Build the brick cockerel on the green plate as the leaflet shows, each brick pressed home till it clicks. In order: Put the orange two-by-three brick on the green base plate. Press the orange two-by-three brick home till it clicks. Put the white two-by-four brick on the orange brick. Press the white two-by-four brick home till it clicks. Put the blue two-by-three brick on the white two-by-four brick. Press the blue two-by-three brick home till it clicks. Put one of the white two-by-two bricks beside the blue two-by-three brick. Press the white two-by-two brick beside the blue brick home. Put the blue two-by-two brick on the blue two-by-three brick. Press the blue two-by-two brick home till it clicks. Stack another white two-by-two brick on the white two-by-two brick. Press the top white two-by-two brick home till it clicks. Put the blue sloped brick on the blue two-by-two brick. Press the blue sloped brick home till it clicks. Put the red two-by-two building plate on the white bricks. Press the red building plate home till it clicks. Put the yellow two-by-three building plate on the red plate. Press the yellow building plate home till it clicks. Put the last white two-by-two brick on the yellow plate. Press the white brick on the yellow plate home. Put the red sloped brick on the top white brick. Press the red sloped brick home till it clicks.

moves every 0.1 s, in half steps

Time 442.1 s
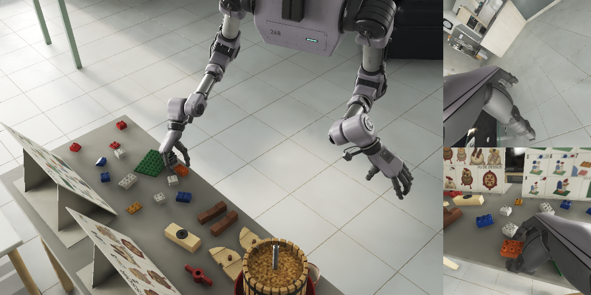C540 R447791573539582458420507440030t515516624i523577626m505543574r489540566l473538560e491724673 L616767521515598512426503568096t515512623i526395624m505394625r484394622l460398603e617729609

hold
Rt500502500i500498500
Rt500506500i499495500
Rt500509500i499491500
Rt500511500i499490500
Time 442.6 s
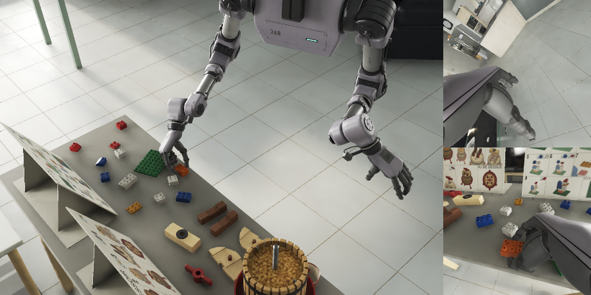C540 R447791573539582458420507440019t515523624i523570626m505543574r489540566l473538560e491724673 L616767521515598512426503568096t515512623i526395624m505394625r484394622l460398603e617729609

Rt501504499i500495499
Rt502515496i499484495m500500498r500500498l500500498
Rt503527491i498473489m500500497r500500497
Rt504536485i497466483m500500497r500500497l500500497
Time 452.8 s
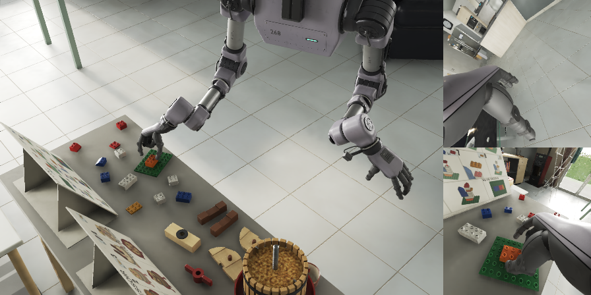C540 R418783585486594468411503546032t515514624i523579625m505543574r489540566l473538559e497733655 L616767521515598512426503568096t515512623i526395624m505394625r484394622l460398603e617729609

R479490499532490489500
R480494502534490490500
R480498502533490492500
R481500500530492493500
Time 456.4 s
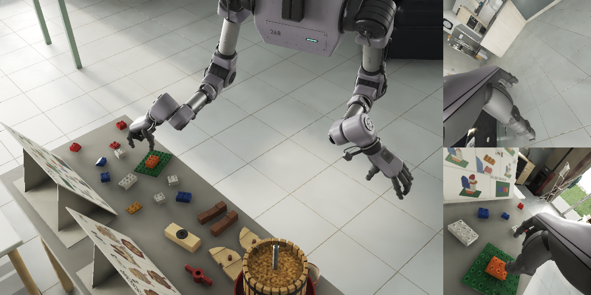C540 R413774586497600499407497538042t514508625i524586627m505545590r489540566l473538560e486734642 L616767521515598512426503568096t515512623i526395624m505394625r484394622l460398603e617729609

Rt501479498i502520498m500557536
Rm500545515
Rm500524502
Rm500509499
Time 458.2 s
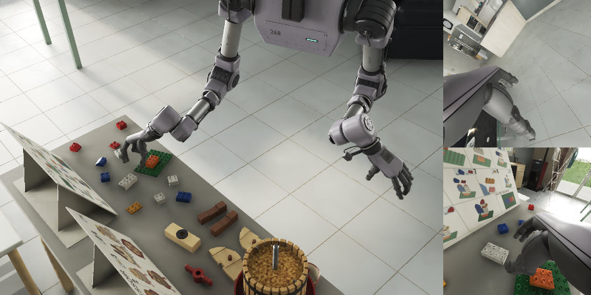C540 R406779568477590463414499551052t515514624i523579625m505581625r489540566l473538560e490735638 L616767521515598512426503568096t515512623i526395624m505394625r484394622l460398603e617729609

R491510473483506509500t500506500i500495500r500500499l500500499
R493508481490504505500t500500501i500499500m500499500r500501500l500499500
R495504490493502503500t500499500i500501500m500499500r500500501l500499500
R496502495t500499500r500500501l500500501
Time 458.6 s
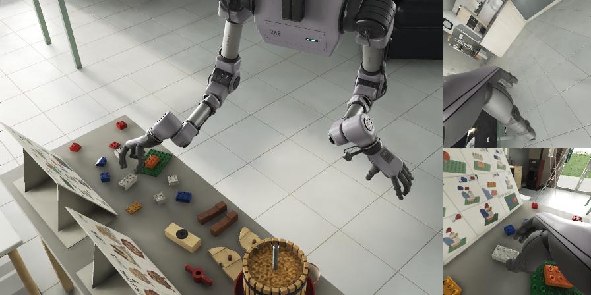C540 R404781564472585455416500554047t515516625i523577625m505578625r489540566l473537559e490736635 L616767521515598512426503568096t515512623i526395624m505394625r484394622l460398603e617729609

R498500499l500501500
hold
hold
R500500500
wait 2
R493512489
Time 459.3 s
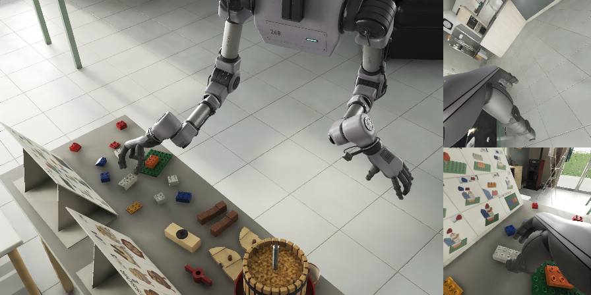C540 R404781563472585455416500554047t515516625i523578625m505578625r489540567l473538559e490736635 L616767521515598512426503568096t515512623i526395624m505394625r484394622l460398603e617729609

R486526477
R483536471
R483538474500502500500
R490534482
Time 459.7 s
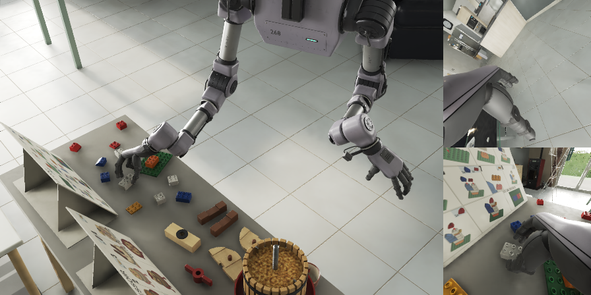C540 R400788558471585456416500554047t515516625i523578625m505578625r489540567l473538559e488735628 L616767521515598512426503568096t515512623i526395624m505394625r484394622l460398603e617729609

R495526492
R500514500
hold
Rm500501500
Rt500502500i500498500m500499500
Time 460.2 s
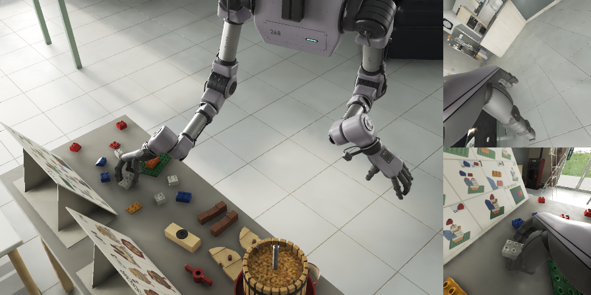C540 R400790557471585456416500554047t515516625i523578625m505577625r489540567l473538559e487735626 L616767521515598512426503568096t515512623i526395624m505394625r484394622l460398603e617729609

Rt500505500i499495500m500495500
Rt500509500i499491500m500491500
R500502500500500500500t500511500i499490500m500489500
Rt500504499i500498499m500499500r500500499
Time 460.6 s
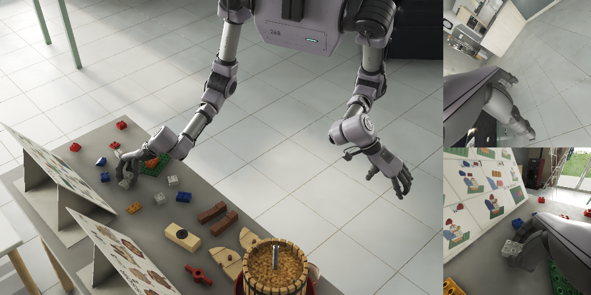C540 R400790557471585456416500554030t515524625i522569626m505570625r489540567l473538559e487735626 L616767521515598512426503568096t515512623i526395624m505394625r484394622l460398603e617729609

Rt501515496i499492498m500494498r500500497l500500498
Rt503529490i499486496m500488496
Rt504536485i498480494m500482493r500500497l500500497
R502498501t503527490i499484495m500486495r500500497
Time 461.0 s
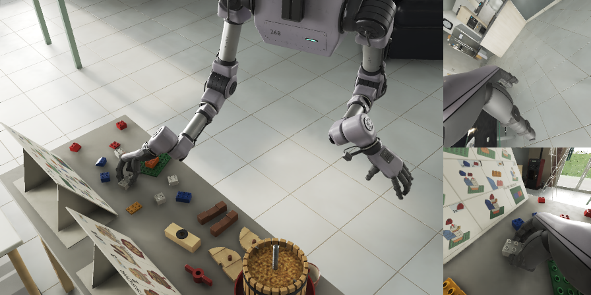C540 R400791557471585456416500554026t514528624i522568625m505569624r489540563l473538557e487735626 L616767521515598512426503568096t515512623i526395624m505394625r484394622l460398603e617729609

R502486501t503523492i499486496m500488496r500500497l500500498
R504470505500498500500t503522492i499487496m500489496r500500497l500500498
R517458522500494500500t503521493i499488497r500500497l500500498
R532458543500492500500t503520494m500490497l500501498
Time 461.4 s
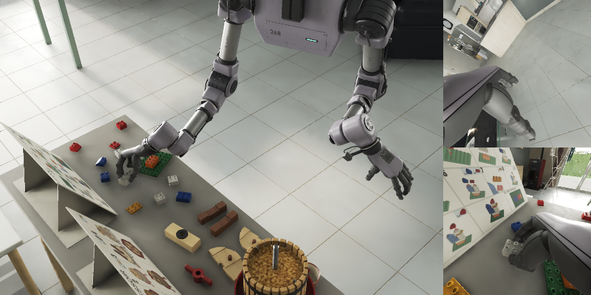C540 R401785559472585455415500553026t514527624i522568625m505569624r489540559l473538555e488735630 L616767521515598512426503568096t515512623i526395624m505394625r484394622l460398603e617729609

R547468561500488500500t504521493m500490496r500501498l500501498
R553474572500484500500t504524492i499486496m500488496r500501498l500501498
R553482572500482500500t503525491m500486495l500501498
R552488569500484500500m500486494r500501499
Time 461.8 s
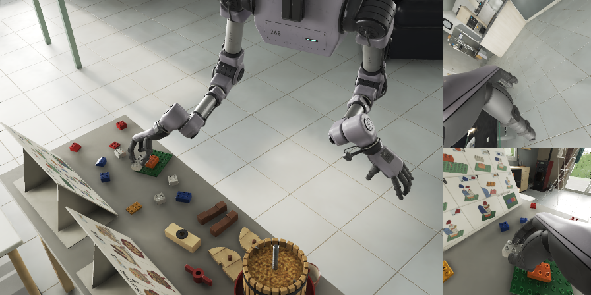C540 R412779573477585453410500544024t516529623i522565624m505569625r488541557l472539552e495734650 L616767521515598512426503568096t515512623i526395624m505394625r484394622l460398603e617729609

R547494561500488500500t502527490i499487496m500484494l500501499
R537502548500492500500t502524492i499489497m500485495r500501499
R522510530t501518495i499492498m500489496r500501499
R509516512t501517495m500489496
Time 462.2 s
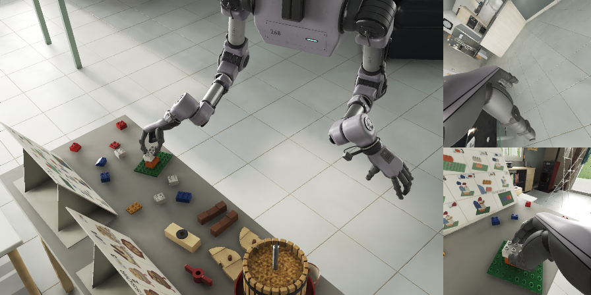C540 R420779583480585451407499538024t515528624i522565625m505568625r488542556l472540551e500730664 L616767521515598512426503568096t515512623i526395624m505394625r484394622l460398603e617729609

R503514502t501516496i500494499
R500510500t501515496m500490497
Rm500491497
Rt501515496i500495499
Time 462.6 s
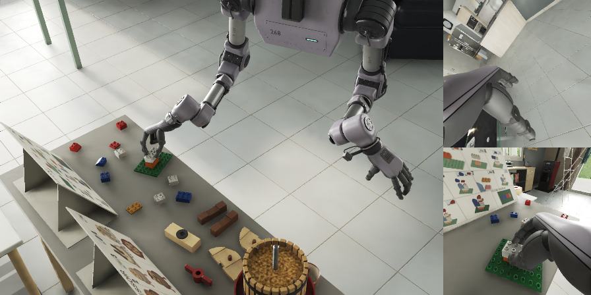C540 R420781584479585451407499538024t515528624i522565625m505568625r488543556l472540551e500730664 L616767521515598512426503568096t515512623i526395624m505394625r484394622l460398603e617729609

hold
Rt501516496m500490496
Rt501518495i500494498m500489496
Rt501519494i500493498m500488495
hold
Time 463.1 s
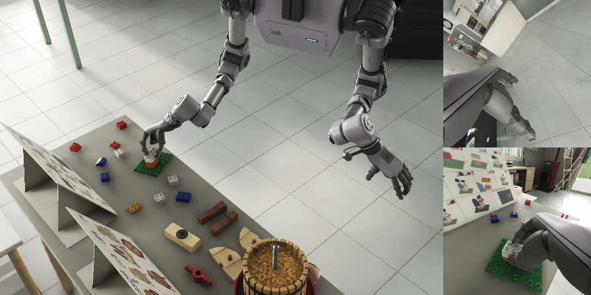C540 R420781584479585451407499538024t515528624i522565625m505568625r488543556l472540551e500730664 L616767521515598512426503568096t515512623i526395624m505394625r484394622l460398603e617729609

R502500501501498503500
R503502499501498505500
R503502499502498508500t501516496i500494499m500490496
R503502499503498511500t501513497i500496500m500491497
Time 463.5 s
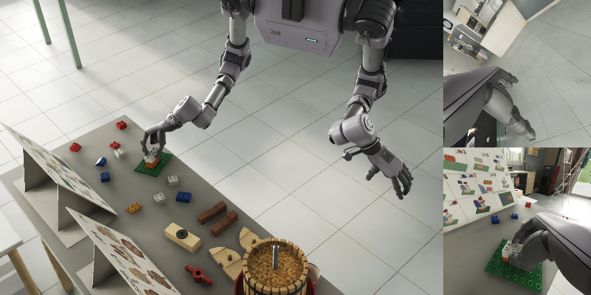C540 R421781584476584452407495537024t515528624i522565625m505568625r488543556l472540551e501730663 L616767521515598512426503568096t515512623i526395624m505394625r484394622l460398603e617729609

R502502501504498512500i500496499
R502502501504496512500t501514496
R501502498504496509500m500491496
R501502498502498508500
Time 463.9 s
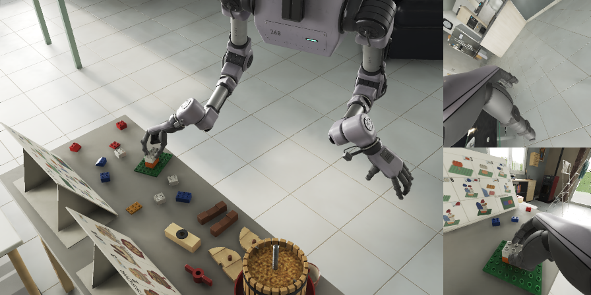C540 R421782584471584454407486534024t515527624i522565625m505568625r488543556l472540551e503730663 L616767521515598512426503568096t515512623i526395624m505394625r484394622l460398603e617729609

R501500498
R500500500500500504500
R500500500501498503500
hold
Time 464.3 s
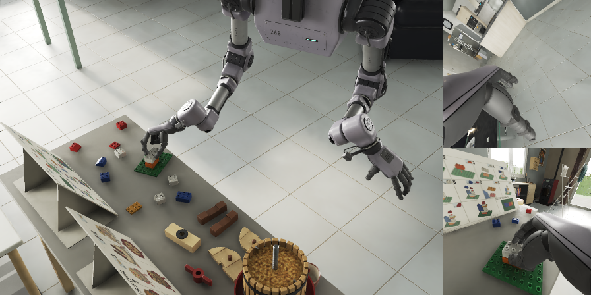C540 R421782584469583454407484533024t515528624i522565625m505568625r488543556l472540551e504730663 L616767521515598512426503568096t515512623i526395624m505394625r484394622l460398603e617729609

hold
hold
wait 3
R499500502496502502500
R501500503492502505500
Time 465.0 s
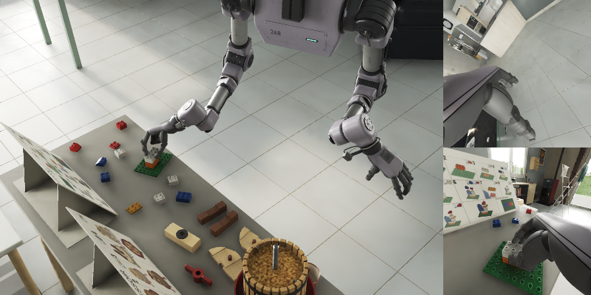C540 R421782584468582453407483534024t515528624i522565625m505568625r488543556l472540551e504730663 L616767521515598512426503568096t515512623i526395624m505394625r484394622l460398603e617729609

R501502503493500503500
R499502502
R497502501
R497502501
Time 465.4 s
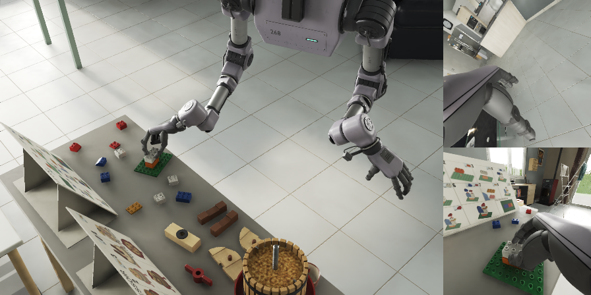C540 R420782584467581451408483535024t515528624i522565625m505568625r488543556l472540551e504730664 L616767521515598512426503568096t515512623i526395624m505394625r484394622l460398603e617729609

R498504499
R498504499
R500506500t501516496i500495499m500489496
R500508500t501519494i500493498m500488495
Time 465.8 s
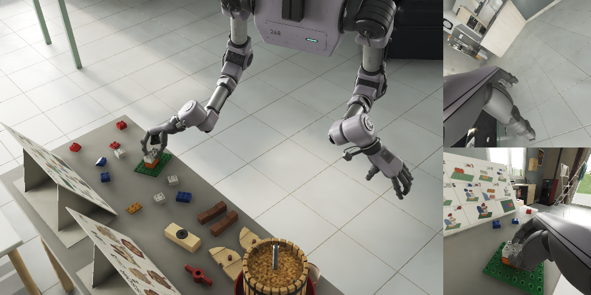C540 R420782584467580451408483535024t515528624i522565625m505568625r488543556l472540551e503730664 L616767521515598512426503568096t515512623i526395624m505394625r484394622l460398603e617729609

Rt501521493i500492498m500487495
Rt501522493m500486495
Rt501523493i500491498
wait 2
R500504500t501521493i500492498
R500498500500502500500
R500496500t501520494i500493498m500487495
R500494500t501516496i500495499m500489496
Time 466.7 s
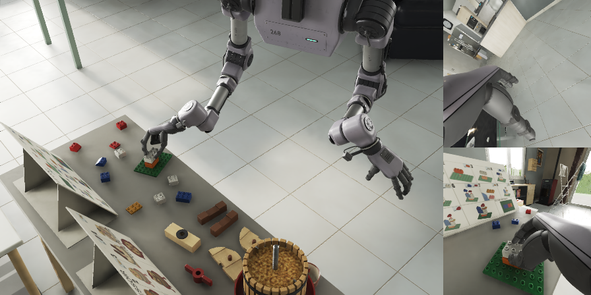C540 R420782584466580451408483535024t515528624i522565625m505568625r488543556l472540551e504730664 L616767521515598512426503568096t515512623i526395624m505394625r484394622l460398603e617729609

R501496498t500512497i500497499m500490496
R503498499503498499500
R504500498m500491496
hold
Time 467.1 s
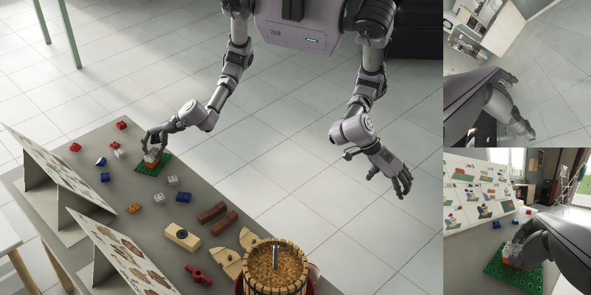C540 R421781584467581451408483534024t514527624i522565625m505568625r488543556l472540551e504730664 L616767521515598512426503568096t515512623i526395624m505394625r484394622l460398603e617729609

hold
Rt501514496
hold
hold
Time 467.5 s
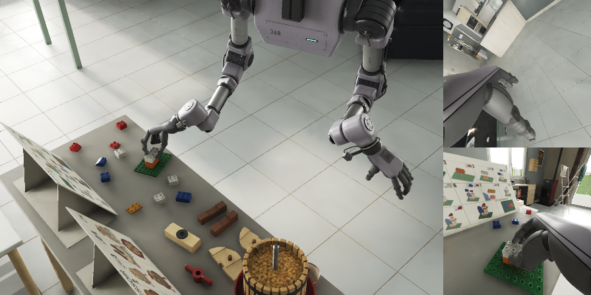C540 R421781584467581451408483534024t514527624i522565625m505568625r488543556l472540551e504730664 L616767521515598512426503568096t515512623i526395624m505394625r484394622l460398603e617729609

Rt501515496i500496499m500489496
Rt501516496i500495499
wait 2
R497500501496500500500
R497502501493500500500
Rt501514496i500496499
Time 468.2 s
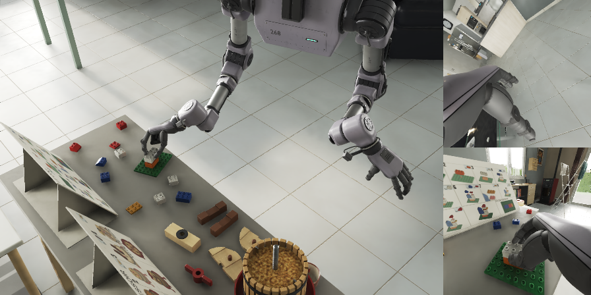C540 R420782584467579449408484535024t514528624i522565625m505568625r488543556l472540551e503729665 L616767521515598512426503568096t515512623i526395624m505394625r484394622l460398603e617729609

R499504502498500499500
R498504499
R497504501
R497502501
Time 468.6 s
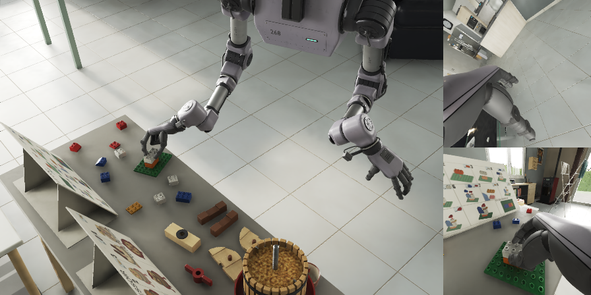C540 R420782584467579449408484535024t514527624i522565625m505568625r488543556l472540551e503729665 L616767521515598512426503568096t515512623i526395624m505394625r484394622l460398603e617729609

R497502501
R500504500
R502506501
R502506501t502517495i500495499
Rt502520494i500493499m500487495
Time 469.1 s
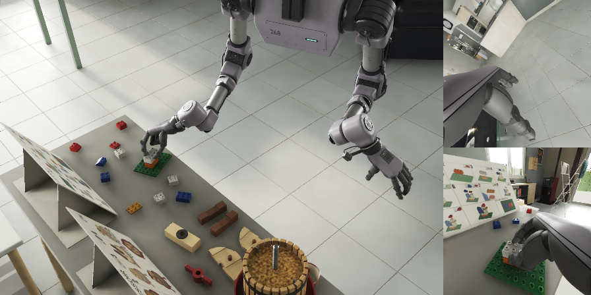C540 R420782584467579448408484535024t515528624i522565625m505568625r488543556l472540551e503729665 L616767521515598512426503568096t515512623i526395624m505394625r484394622l460398603e617729609

Rt502522492i500492498m500486494
Rt501522493
Rt501521493
Rm500486495
hold
R500502500
R500500500500500500500t501515496i500495499m500490496
Rt500505499i500498500m500496499
R500500500t500499500i500501500m500501500
hold
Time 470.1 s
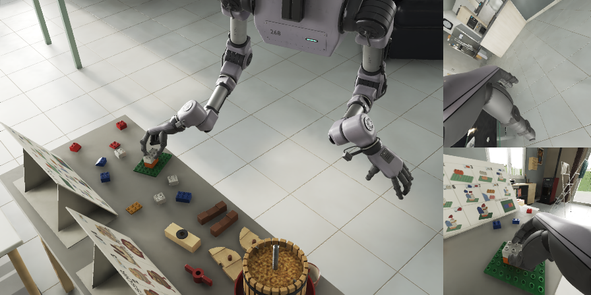C540 R420782584467579448408484535027t515526624i522566625m505570625r488543556l472540551e503729665 L616767521515598512426503568096t515512623i526395624m505394625r484394622l460398603e617729609

R500500500i500501500
Rt500499500i500501500m500501500
Rt500497500i500503500m500503500
Rt500492500i501509500m500507500r500499503l500499502
Rt500490500i501512500m500510500r500499505l500499504
Rt500491500r500499505l500499504
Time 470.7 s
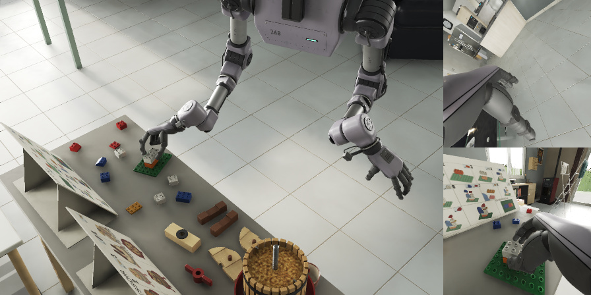C540 R420782584467579448408484535042t515519624i523575625m505577625r488542558l472539553e503729665 L616767521515598512426503568096t515512623i526395624m505394625r484394622l460398603e617729609

Rm500503500r500499506l500499505
Rr500499505l500499504
Rm500499500r500499504l500499503
Rl500499502
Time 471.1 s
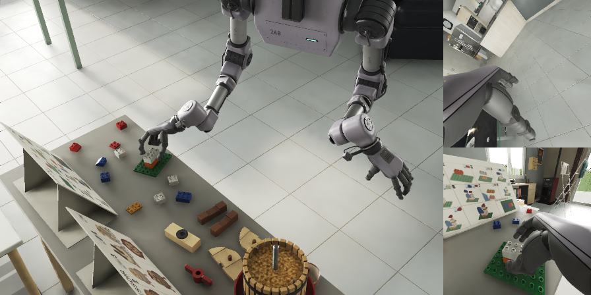C540 R420782584467579448408484535051t515514624i523580625m505580625r489540565l473538559e503729665 L616767521515598512426503568096t515512623i526395624m505394625r484394622l460398603e617729609

R500498500
R498488499507502497500
R497478498514502492500
R493476496522504487500
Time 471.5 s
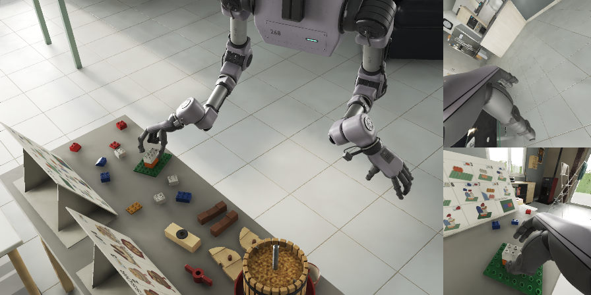C540 R419779584470583454407485535051t515514624i523580625m505580625r489540566l473537559e503730664 L616767521515598512426503568096t515512623i526395624m505394625r484394622l460398603e617729609

R489478498526506483500
R487482499530506481500
R483488501531504479500
R478494501531504479500
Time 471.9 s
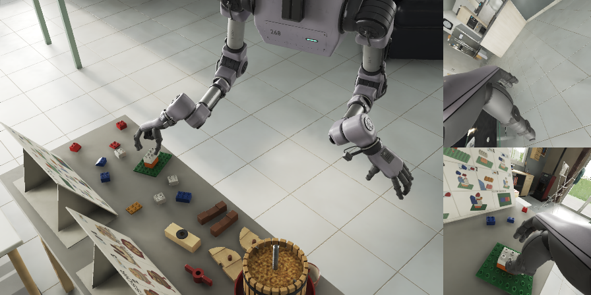C540 R417777585481595474407491536051t515514624i523580625m505580625r489540566l473537560e498732656 L616767521515598512426503568096t515512623i526395624m505394625r484394622l460398603e617729609

R478498501530506481500
R477502503530506481500
R479504504528504482500
R480506502523504486500
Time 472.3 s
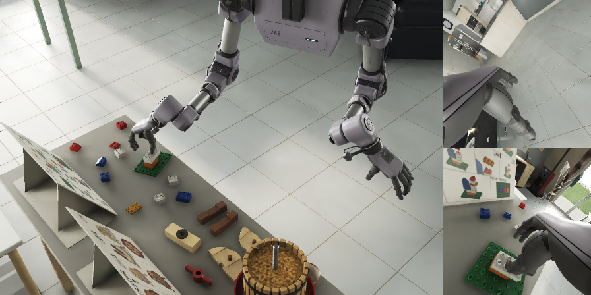C540 R413777586493600494407496538051t515514624i523580625m505580625r489540566l473537560e489734646 L616767521515598512426503568096t515512623i526395624m505394625r484394622l460398603e617729609

R486508501515502490500
R495514501508502495500
R499516502
R504522505502500501500
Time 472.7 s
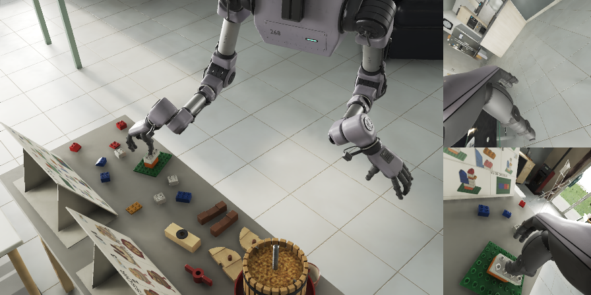C540 R411779586497600499408497538054t514511624i523580625m505580625r489540566l473537560e486734642 L616767521515598512426503568096t515512623i526395624m505394625r484394622l460398603e617729609

R509528505503500502500t501503500
R510534506504502505500
R514540508t502505501
R515544509505502503500
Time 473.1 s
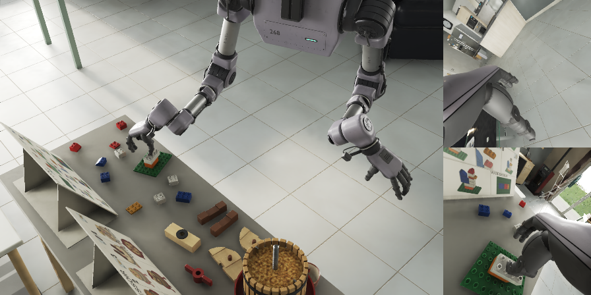C540 R411779586496600499408497539052t513513623i523580625m505580625r489540566l473537560e487734642 L615767521515598512426503568096t515512623i526395624m505394625r484394622l460398603e617728609

R514546511t503504502
Rt504504502
hold
Rt505504502
Rt505504502
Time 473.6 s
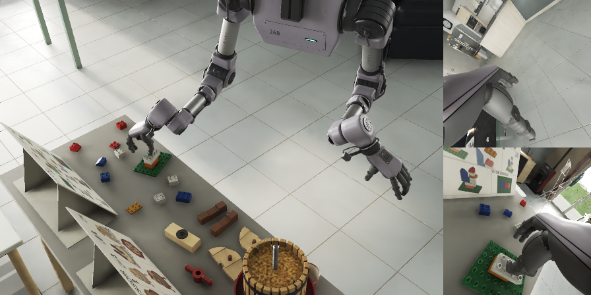C540 R411779586498600499408498538051t513514624i523580625m505580625r489540566l473537560e487734642 L615768521515598512426503568096t515512623i526395624m505394625r484394622l460398603e617729609

hold
Rt506504502
R514544511t504503501i500499500m500499500
R511530509505502508500t502503500
R510514506504502505500t502509499i500496500m500496499r500500499l500500499
R505494503t502516498i499492500m500492499r500500497l500500497
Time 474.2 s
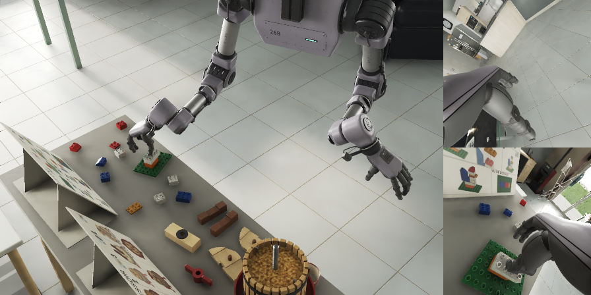C540 R412779586499600499408499538047t515516624i523578625m505578625r489540565l473537559e486734642 L615767521515598512426503568096t515512623i526395624m505394625r484394622l460398603e617729609

R500476500501500505500t501517498i499491499m500492499
R500466493500498504500t499494501i500503500m500502501r500500502l500500501
R507472488501494503500
R519486476499484502500m500505501
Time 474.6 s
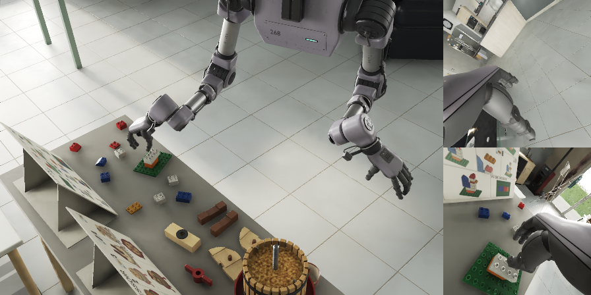C540 R413774585497600499407497537041t515520624i523576625m505576625r489540566l473537559e487734642 L616767521515598512426503568096t515512623i526395624m505394625r484394622l460398603e617729609

R528496465496474502500
R529502464496466502500
R526504464497464501500
R525504466496462500500
